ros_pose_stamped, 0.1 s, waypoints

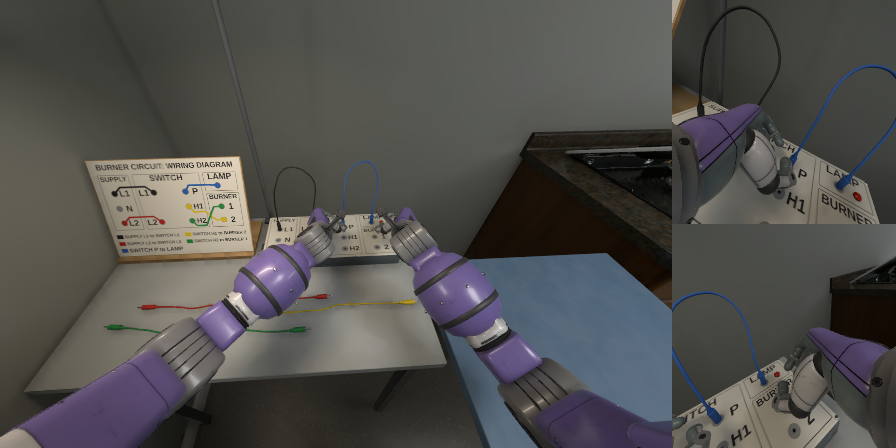R 596 -167 104, 57 39 -72, 63 -77 8, 9, tips 18 30 106, 18 65 108, 7 43 74, -10 40 66. L 631 -38 84, 49 -61 -62, -79 -62 -1, 9, tips 18 -29 107, 18 -64 108, 7 -43 74, -10 -40 66. Base. Head -3 44. Camera 118 -4 570, 72 -4 -69, -5 -100 0
right_pose: {position: {x: 0.5959, y: -0.1673, z: 0.1043}, orientation: {x: -0.868, y: -0.328, z: -0.361, w: 0.089}}
right_gripper: {position: 0.0090}
right_thumb: {thumb_x: 0.0176, thumb_y: 0.0299, thumb_z: 0.1063}
right_index: {index_x: 0.0175, index_y: 0.0646, index_z: 0.1082}
right_middle: {middle_x: 0.0066, middle_y: 0.0431, middle_z: 0.0741}
right_ring: {ring_x: -0.0101, ring_y: 0.0401, ring_z: 0.0665}
left_pose: {position: {x: 0.6308, y: -0.0381, z: 0.0837}, orientation: {x: 0.808, y: -0.396, z: 0.393, w: 0.188}}
left_gripper: {position: 0.0094}
left_thumb: {thumb_x: 0.0177, thumb_y: -0.0294, thumb_z: 0.1065}
left_index: {index_x: 0.0178, index_y: -0.0645, index_z: 0.1075}
left_middle: {middle_x: 0.0065, middle_y: -0.0431, middle_z: 0.0738}
left_ring: {ring_x: -0.0099, ring_y: -0.0403, ring_z: 0.0660}
base: {forward: 0.0000, left: 0.0000, turn_left: 0.000}
head: {pan: -0.052, tilt: 0.767}

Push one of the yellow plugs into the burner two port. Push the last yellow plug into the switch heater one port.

right_pose: {position: {x: 0.5073, y: -0.1767, z: 0.1206}, orientation: {x: -0.858, y: -0.431, z: -0.274, w: 0.059}}
right_gripper: {position: 0.0102}
right_thumb: {thumb_x: 0.0181, thumb_y: 0.0292, thumb_z: 0.1066}
right_index: {index_x: 0.0172, index_y: 0.0657, index_z: 0.1082}
right_middle: {middle_x: 0.0065, middle_y: 0.0436, middle_z: 0.0735}
right_ring: {ring_x: -0.0101, ring_y: 0.0402, ring_z: 0.0652}
left_pose: {position: {x: 0.6041, y: -0.0205, z: 0.1010}, orientation: {x: 0.808, y: -0.391, z: 0.397, w: 0.192}}
left_thumb: {thumb_x: 0.0176, thumb_y: -0.0294, thumb_z: 0.1065}
left_index: {index_x: 0.0179, index_y: -0.0643, index_z: 0.1075}
left_middle: {middle_x: 0.0065, middle_y: -0.0439, middle_z: 0.0729}
left_ring: {ring_x: -0.0099, ring_y: -0.0406, ring_z: 0.0651}
base: {forward: 0.0004, left: 0.0004, turn_left: 0.001}
head: {pan: -0.037, tilt: 0.750}
